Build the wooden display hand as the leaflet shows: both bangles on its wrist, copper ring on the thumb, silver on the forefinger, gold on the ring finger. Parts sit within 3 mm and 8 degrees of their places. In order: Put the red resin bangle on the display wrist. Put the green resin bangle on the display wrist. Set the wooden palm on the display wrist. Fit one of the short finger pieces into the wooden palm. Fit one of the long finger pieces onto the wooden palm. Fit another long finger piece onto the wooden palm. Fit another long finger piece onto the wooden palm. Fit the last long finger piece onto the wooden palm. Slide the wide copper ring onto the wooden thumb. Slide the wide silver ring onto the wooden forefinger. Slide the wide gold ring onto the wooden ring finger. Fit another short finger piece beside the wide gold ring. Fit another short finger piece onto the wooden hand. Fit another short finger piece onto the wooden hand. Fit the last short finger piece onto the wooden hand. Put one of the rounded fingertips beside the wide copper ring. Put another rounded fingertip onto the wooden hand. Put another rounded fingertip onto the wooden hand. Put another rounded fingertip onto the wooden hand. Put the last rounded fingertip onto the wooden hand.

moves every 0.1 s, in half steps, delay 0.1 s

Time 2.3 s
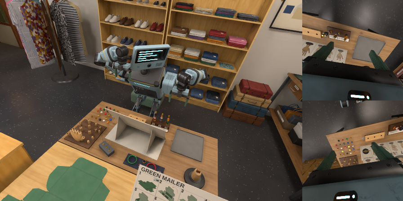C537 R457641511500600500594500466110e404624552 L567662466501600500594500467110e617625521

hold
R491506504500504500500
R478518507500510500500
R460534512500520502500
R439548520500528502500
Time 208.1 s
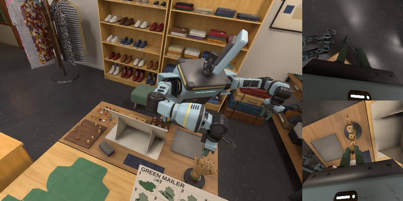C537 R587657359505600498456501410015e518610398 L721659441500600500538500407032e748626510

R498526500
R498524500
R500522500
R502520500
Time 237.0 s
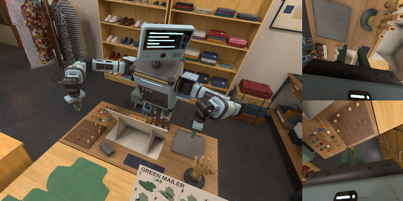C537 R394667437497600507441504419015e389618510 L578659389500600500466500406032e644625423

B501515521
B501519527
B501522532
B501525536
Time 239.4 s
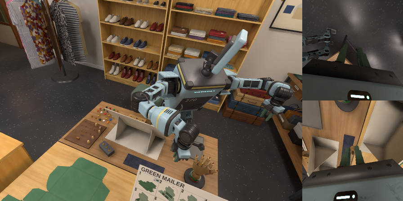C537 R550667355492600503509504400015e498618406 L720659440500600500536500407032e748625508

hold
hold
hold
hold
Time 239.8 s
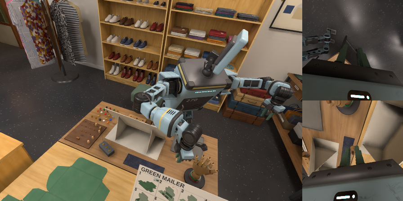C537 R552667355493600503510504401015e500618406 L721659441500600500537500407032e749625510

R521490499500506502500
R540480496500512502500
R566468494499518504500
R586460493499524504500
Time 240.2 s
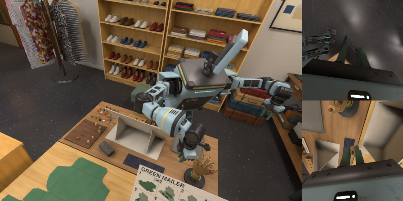C537 R556665354492600503505504400015e503617404 L721659441500600500537500407032e749625510

R600454490499528506500
R601454491499530506500
R601456493499530506500
R601462493499528504500e611470485
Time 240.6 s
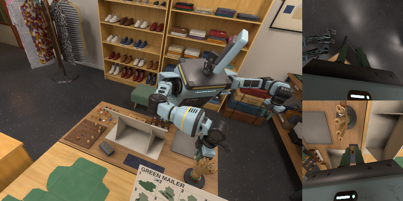C537 R576655353489599505485503401015e522611397 L722659441500600500537500407032e749625509

R603474491497528505500
R597490494497526505500
R563520497499520504500
R525538500498512501500
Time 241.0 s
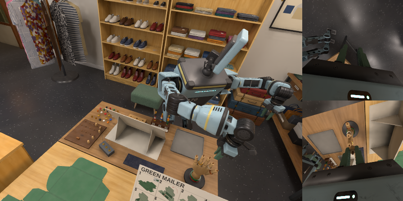C537 R598649351486599506464501407015e546607395 L722659441500600500537500407032e749625510

R502530500498506500500
hold
hold
hold
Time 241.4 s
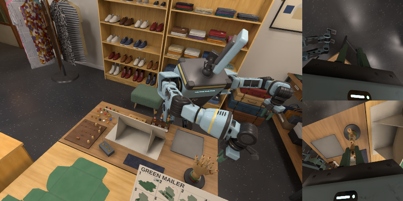C537 R601655351486599506459500409015e549610395 L721659441500600500537500407032e749625510

hold
hold
hold
hold
R503502505
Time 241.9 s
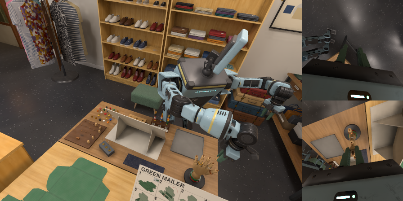C537 R601655351486599506459500409015e549610395 L722659441500600500537500407032e749625510

R502508507499500498500
R500518506
R497528503
R495534503
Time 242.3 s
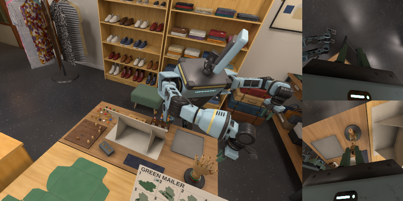C537 R602657353487599506459500409015e547611394 L722659441500600500537500407032e749625510

R495534503
R496526501
R498518501
R498518501
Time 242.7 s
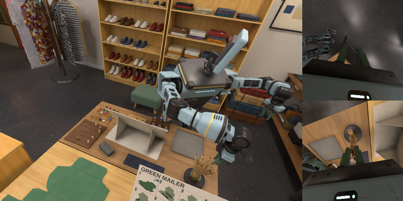C537 R601664353487599506459500409015e545614394 L722659441500600500537500407032e749625510

R498520501
hold
R500504500
hold
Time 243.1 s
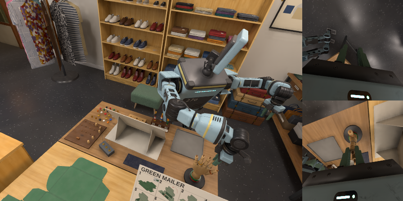C537 R600666353487599506459500409015e544615393 L722659441500600500537500407032e749625510

hold
R500500500
hold
hold
hold
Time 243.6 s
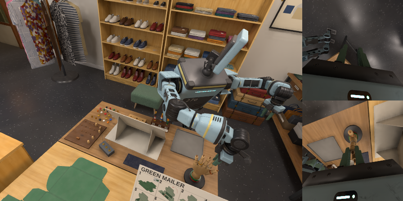C537 R600666353487599506459500409015e544615393 L722659441500600500537500407032e749625510

R500500500500500500510
hold
hold
hold
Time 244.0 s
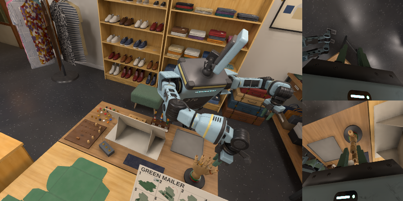C537 R600666353487599506459500409025e544615393 L722659441500600500537500407032e749625510

hold
hold
R500484498
R500464498
R491442502499500498500
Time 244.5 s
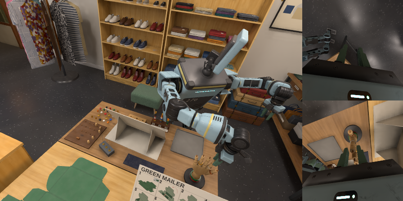C537 R600664353487599506459500409025e545615393 L722659441500600500537500407032e749625510

R477434511499500498500
R447440520497500495500
R425454526499500496500
R412464531499500496500
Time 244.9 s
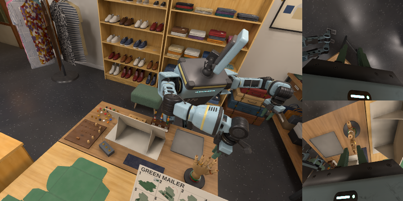C537 R593651356489599504459499409025e538609395 L722659441500600500537500407032e749625510

R409472534499500496500
R407478534499500496500
R407480534499500496500
R407484534499500496500e406502544
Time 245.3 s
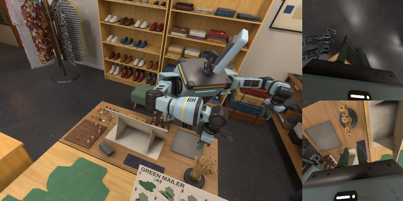C537 R573645363493600502459499409025e516607400 L722659441500600500537500407032e749625510

R406486536499500496500
R408484536499500496500
R409484534499500496500
R409486532499502496500
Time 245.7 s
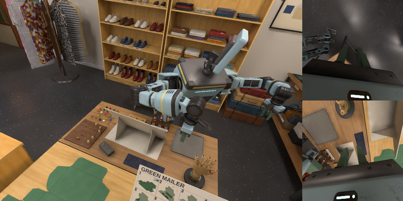C537 R553642371497600501459499409025e496609411 L722659441500600500537500407032e749625510

R416486530499500496500
R434490524
R457494516500500498500
R480496507
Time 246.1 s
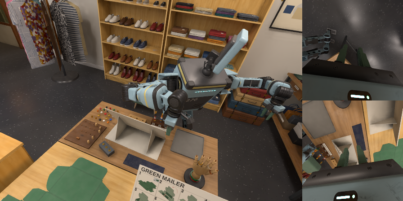C537 R536640377500600500459500409025e482613422 L721659441500600500537500407032e749625510

R493498502
hold
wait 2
B499499499
B498497498
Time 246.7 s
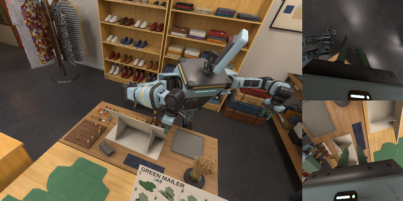C537 R534639378500600500459500409025e481614424 L722659441500600500537500407032e749625510

B498495496
B497492495
B495490493
B494488492
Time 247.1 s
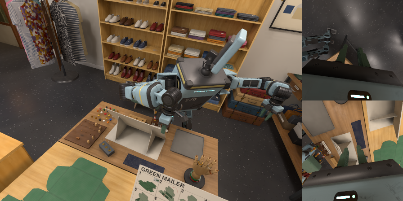C537 R530639379500600500458500409025e477614425 L718659440500600500536500407032e747625508

B493486490
B492484488
B490482487
B489480486
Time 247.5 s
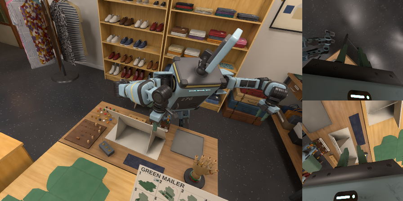C537 R519639383500600500455500411025e469614430 L709659437500600500533500406032e740625505

B489478484
B488476483
B487475482
B486473481
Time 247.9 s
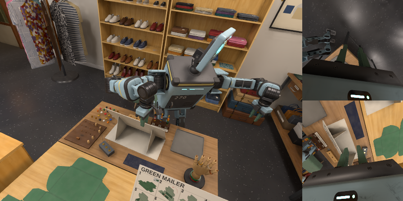C537 R502639389500600500451500413025e455614439 L694659434500600500528500404032e730625501

B485471479
B484470478
B484469478
B483467477
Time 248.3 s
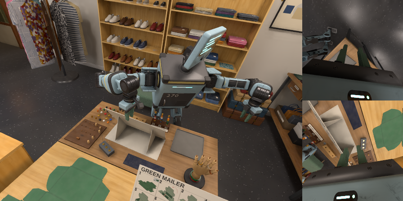C537 R481639399500600500445500416025e437614451 L675659432500600500522500402032e715625496

B482466475
B481465475
B481464474
B481463473
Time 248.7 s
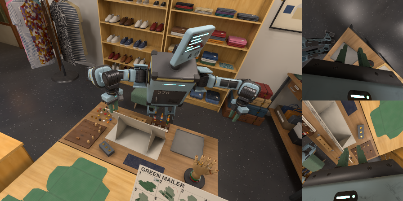C537 R457639412500600500439500421025e417614467 L653659430500600500515500401032e698625492

B480462473
B480462473
B480462472
B479461471
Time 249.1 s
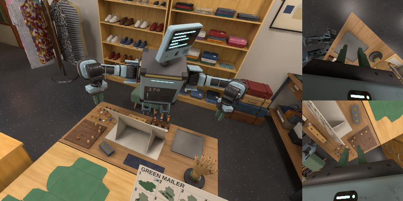C537 R431639429500600500433500426025e397614487 L628659431500600500506500400032e679625488

B479460471
B479460471
B479460472
B479460472
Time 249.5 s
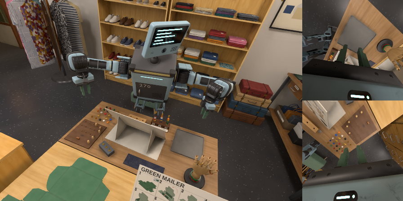C537 R406639448500600500426500432025e377614509 L602659433500600500498500400032e658625486

B479460471
B479461471
B479461472
B479461473
